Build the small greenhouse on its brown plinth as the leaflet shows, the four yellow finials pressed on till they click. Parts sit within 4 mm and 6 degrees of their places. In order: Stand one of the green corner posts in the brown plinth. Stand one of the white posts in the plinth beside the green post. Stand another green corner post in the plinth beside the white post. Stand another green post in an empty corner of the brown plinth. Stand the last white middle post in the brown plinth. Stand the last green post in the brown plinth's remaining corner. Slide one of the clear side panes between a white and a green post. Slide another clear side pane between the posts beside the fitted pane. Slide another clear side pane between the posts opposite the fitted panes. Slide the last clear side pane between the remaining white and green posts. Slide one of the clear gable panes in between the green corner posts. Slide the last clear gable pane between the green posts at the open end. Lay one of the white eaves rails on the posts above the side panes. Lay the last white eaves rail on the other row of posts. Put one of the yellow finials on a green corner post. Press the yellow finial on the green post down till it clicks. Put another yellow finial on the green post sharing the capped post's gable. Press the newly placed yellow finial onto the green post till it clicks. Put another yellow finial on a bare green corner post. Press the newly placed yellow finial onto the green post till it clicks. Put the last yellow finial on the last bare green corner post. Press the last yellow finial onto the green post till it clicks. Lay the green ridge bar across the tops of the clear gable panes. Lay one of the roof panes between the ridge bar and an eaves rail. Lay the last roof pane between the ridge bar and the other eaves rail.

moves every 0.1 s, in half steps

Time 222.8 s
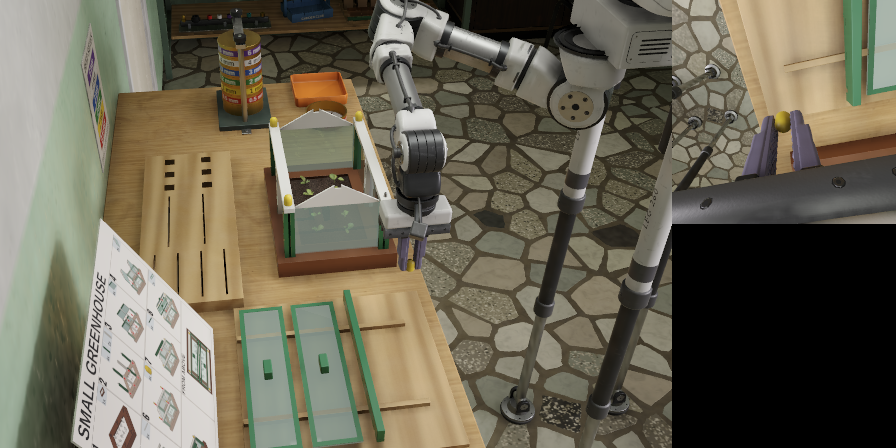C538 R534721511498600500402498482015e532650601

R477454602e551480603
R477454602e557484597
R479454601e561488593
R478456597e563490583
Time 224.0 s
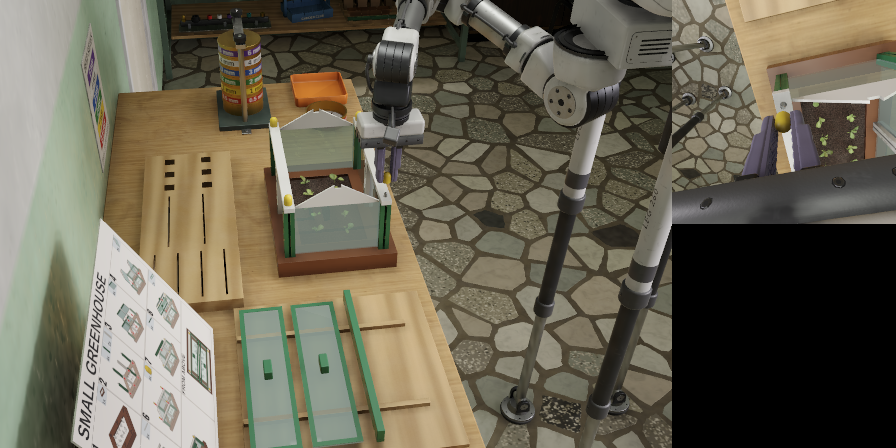C538 R526704549498600501402498482015e555645634

R500522500499506499500
R500526500
R500522497
R499514499
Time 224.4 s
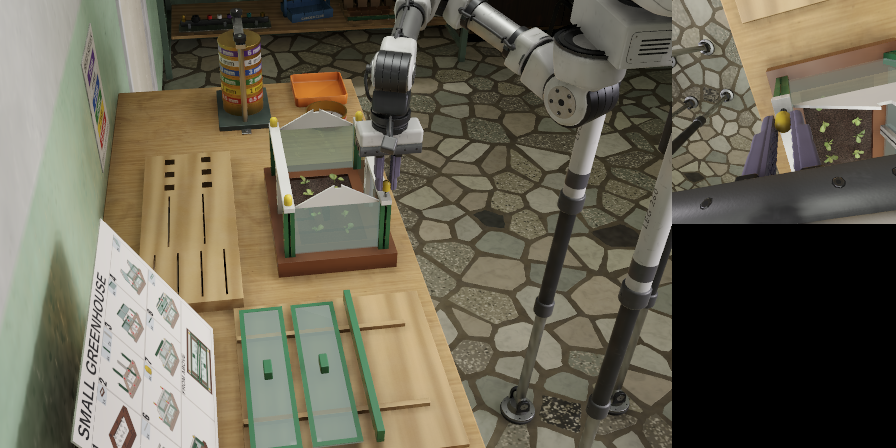C538 R526709548499600500401499485015e554648635

hold
hold
hold
R500502500
R500506500
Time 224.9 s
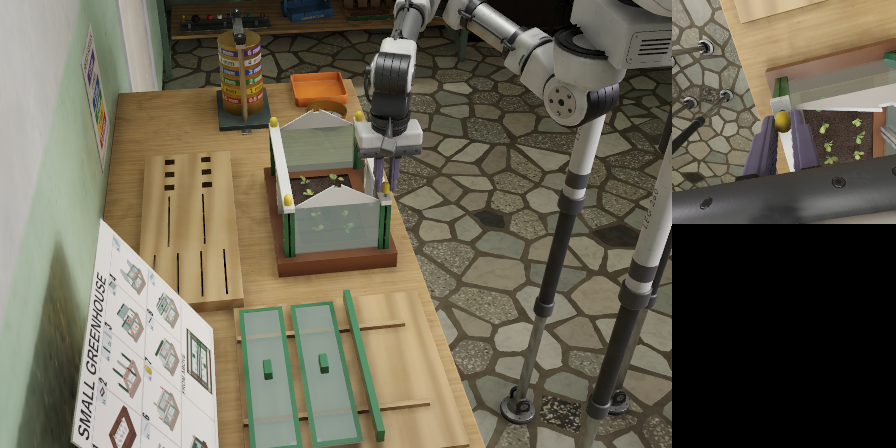C538 R526710548499600500401499485015e554648635

R501512501
R501512501
R500512500
R500510500
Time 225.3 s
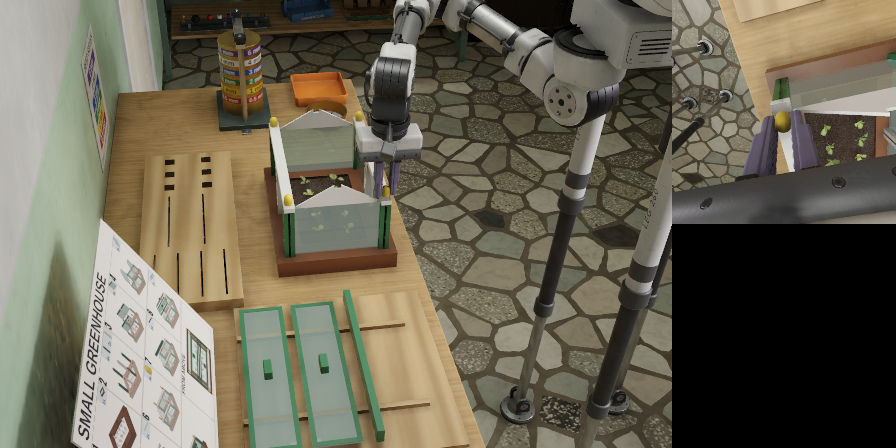C538 R526712549499600500401499485015e554649635

hold
R500500500
hold
hold
hold
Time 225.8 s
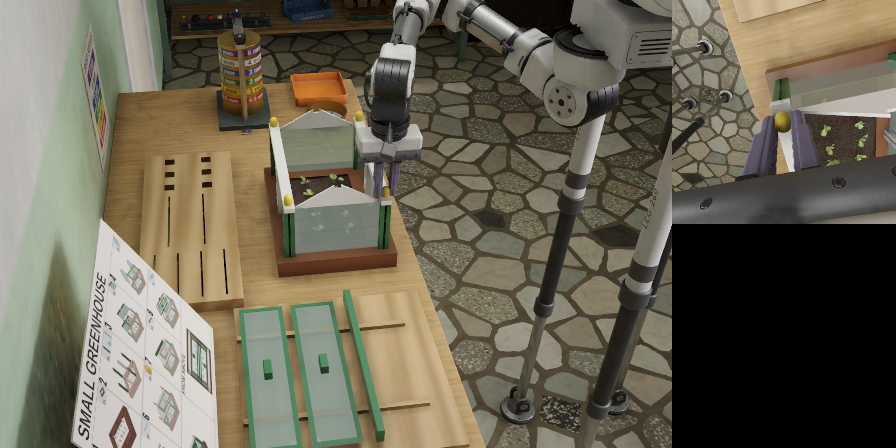C538 R526712548499600500401499485015e553650635

hold
hold
R500500500500500500511
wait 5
R500498500
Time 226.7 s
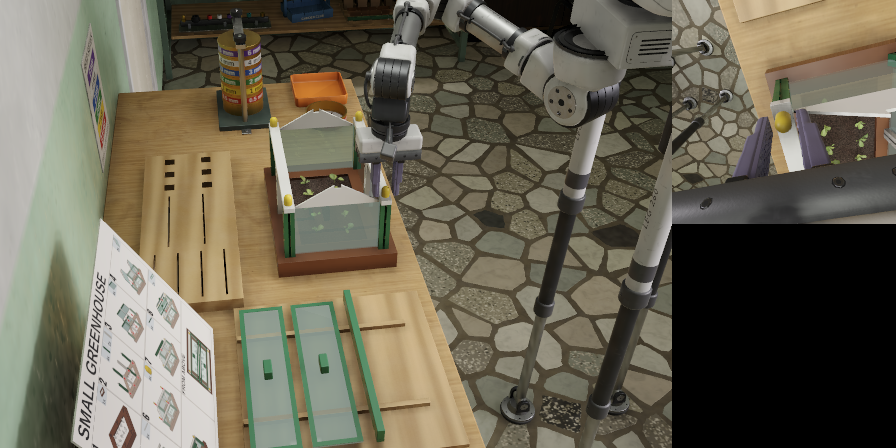C538 R526712548499600500401499485026e553650635

R501490499
R500480497
R500476494
R500478494
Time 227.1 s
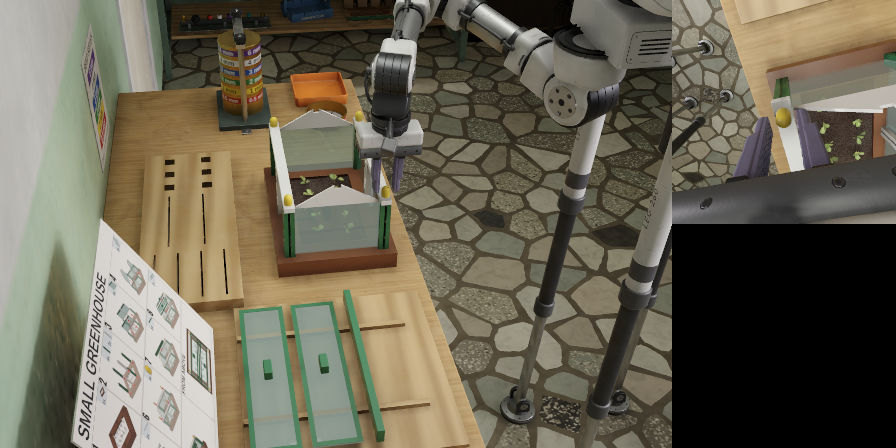C538 R526709548498600500401499485026e553648634

R500486497
hold
R500500500
R500500500500500500474
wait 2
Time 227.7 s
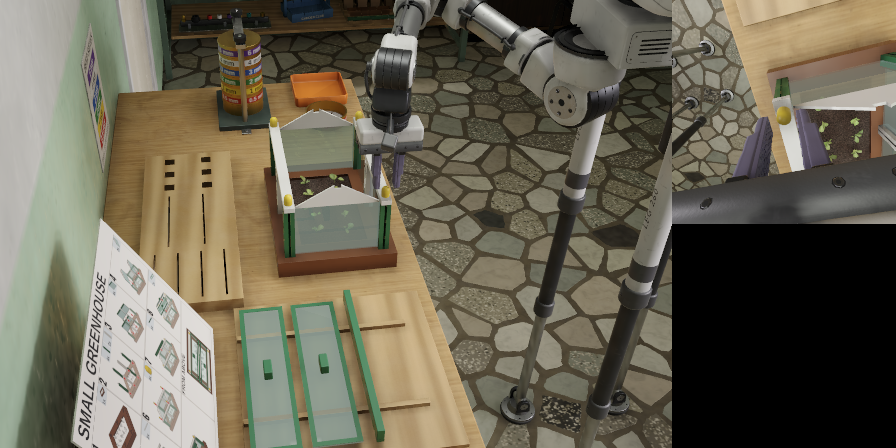C538 R526707548499600500401499485026e553648634

hold
hold
hold
hold
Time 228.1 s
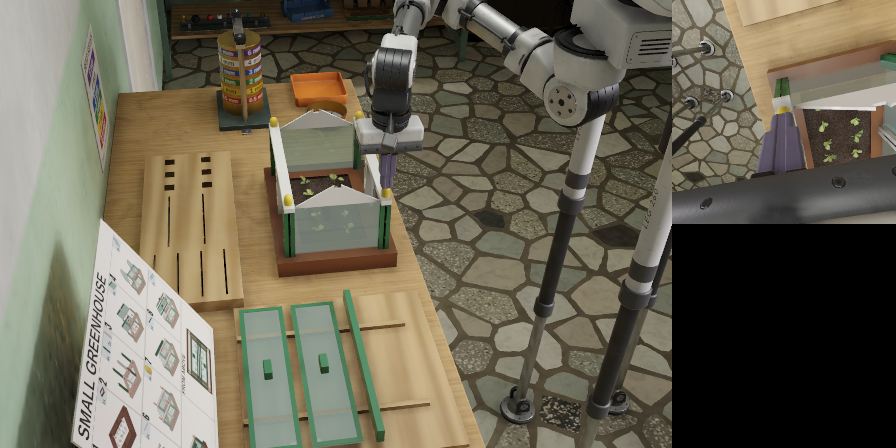C538 R526707548499600500401499485000e553648634

hold
R500502500
R500508500
R500516500
R500520500
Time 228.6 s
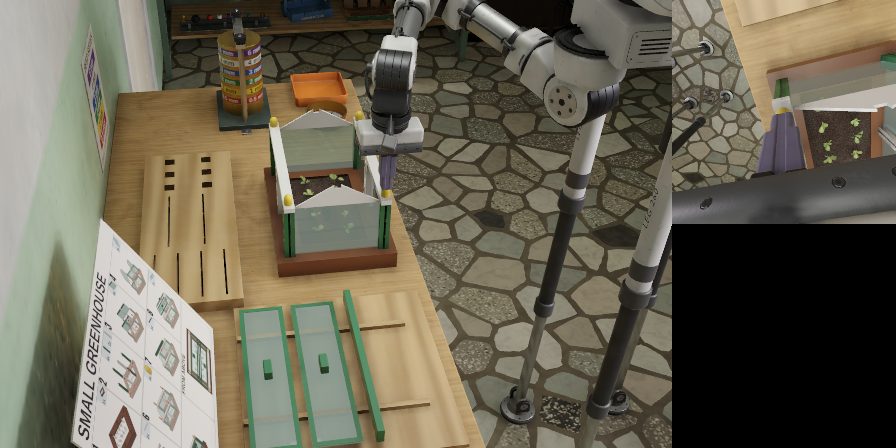C538 R526708548498600500401498485000e553648634

R500526500
R500526500
hold
hold
R500512500
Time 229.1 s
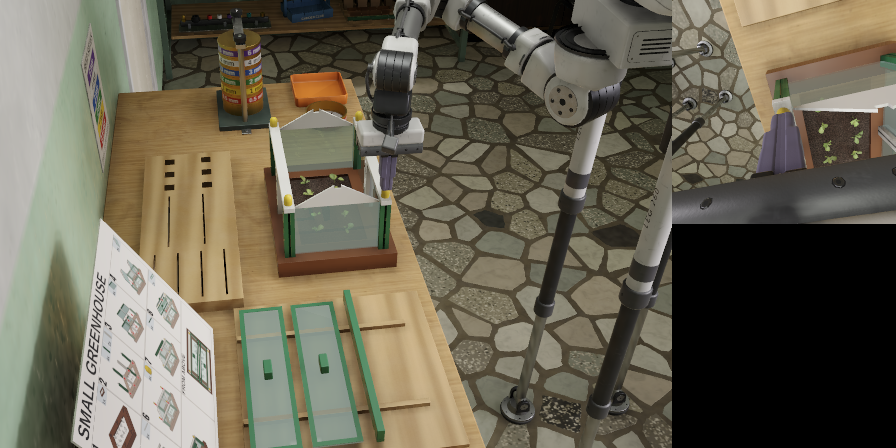C538 R526708547498600500401498485000e553649634

R501500501501500499526e503492500
R500498500
hold
hold
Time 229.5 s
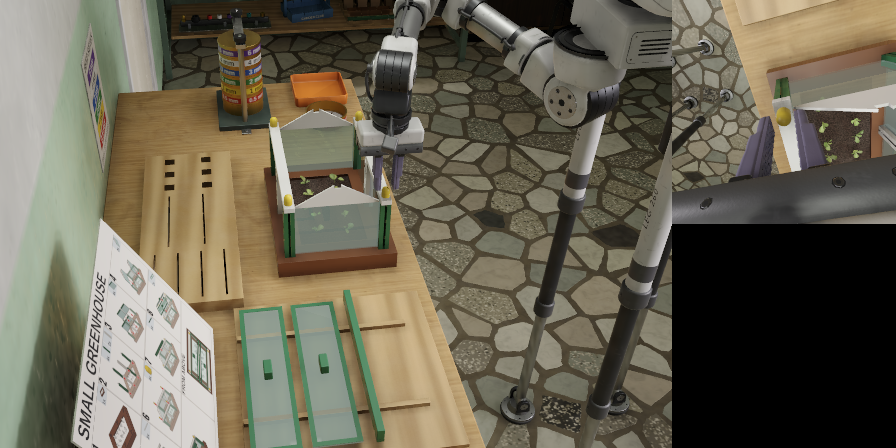C538 R526708547498600501401498485026e553648634

hold
hold
R500502500
R500508500
R500518500
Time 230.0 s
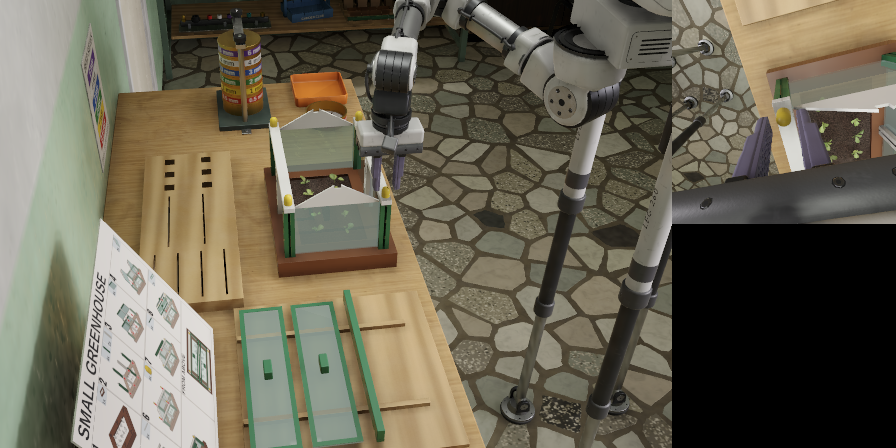C538 R526708548498600501401498485026e553648634

R500522500
R500520500
R500512500
R500506500
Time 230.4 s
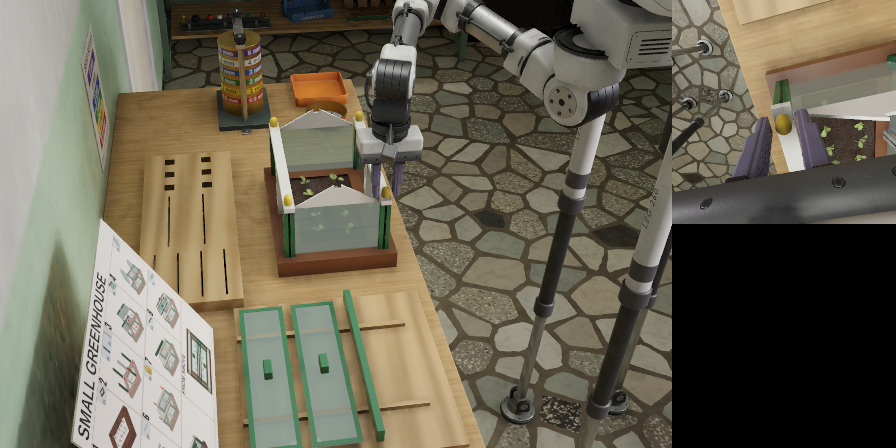C538 R526712548498600501401498485026e553650634

hold
R500500500500500500474
hold
hold
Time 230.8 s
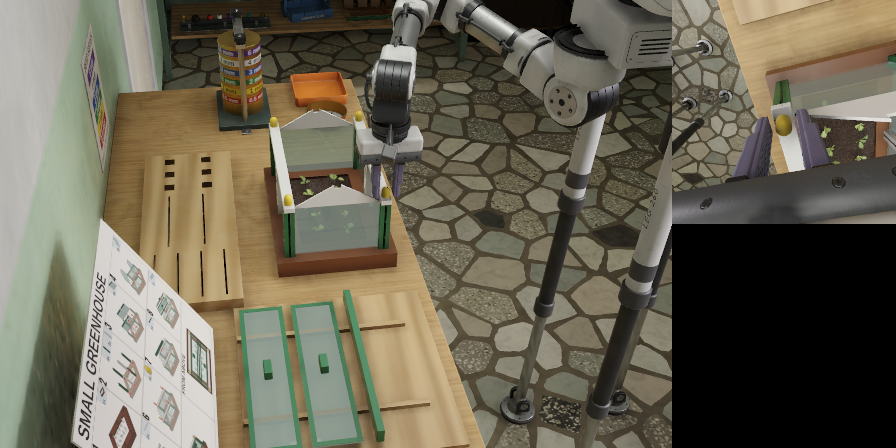C538 R526712548498600501401498485022e552650634

hold
hold
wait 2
R500498500500500494500
R500496500500500492500
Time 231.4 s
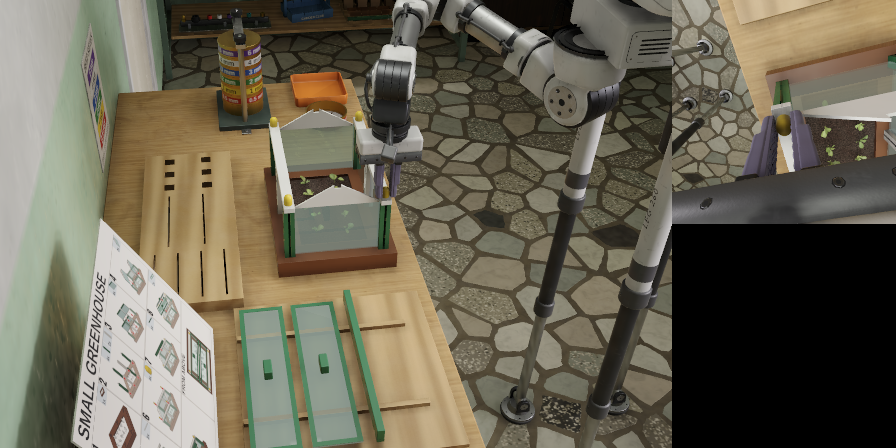C538 R526712548499600501401499485015e552650634

hold
hold
hold
R501502499
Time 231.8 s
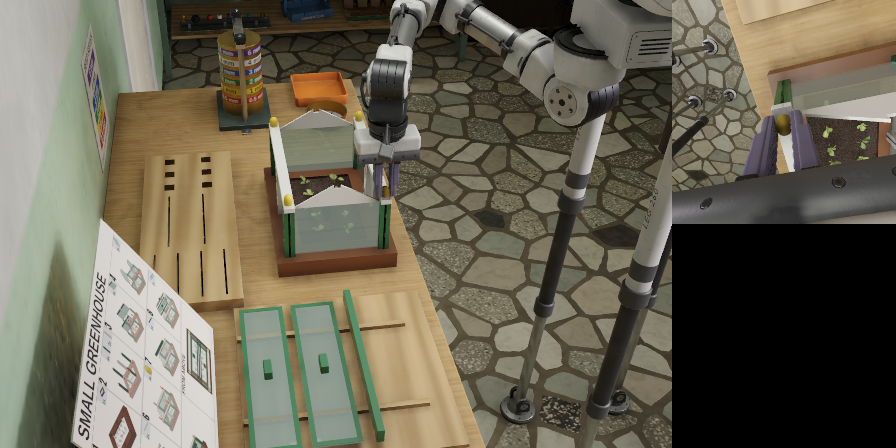C538 R526712548501600501401501485015e552650633

R501504499
hold
R501500501500500500513
hold
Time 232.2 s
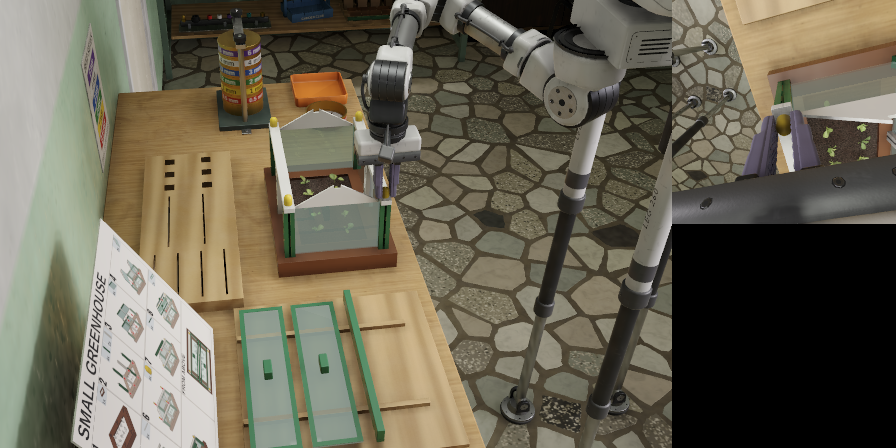C538 R526712548501600501401501485015e552650633

hold
R500500500500500497500
hold
hold
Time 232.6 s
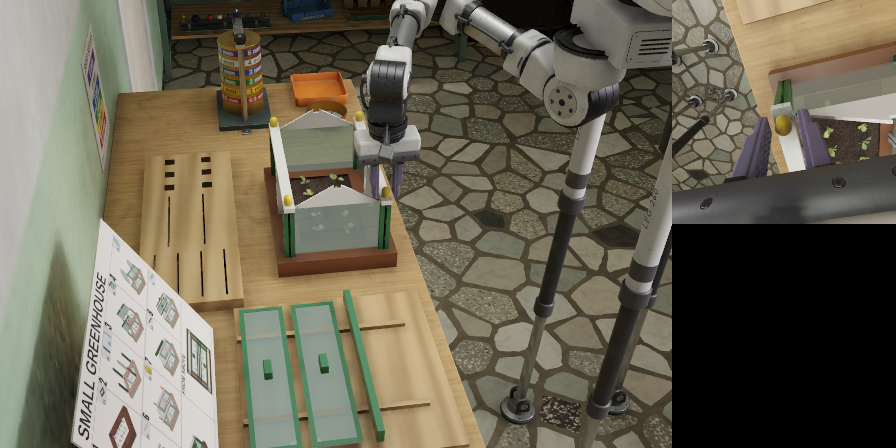C538 R526712548502600501401502485028e552651633

R500496500
R500476500e506484500
R497458494e503472492
R487468463498500504500
